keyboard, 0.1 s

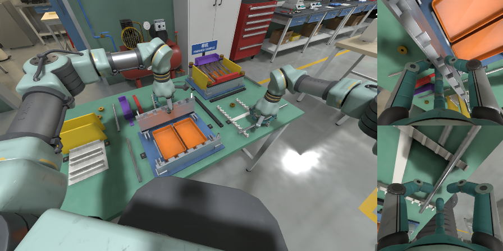R 336 499 453, 0 100 0, 48 0 -88, 30, tips 0 -23 133, 19 11 132, -20 11 132. L -99 425 476, 0 100 0, 48 0 -88, 9, tips 0 19 146, 5 -7 142, -6 -7 142. Base. Camera 1333, 0 75 66, 100 0 0

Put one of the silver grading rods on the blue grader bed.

R> f2 L> f2 x9
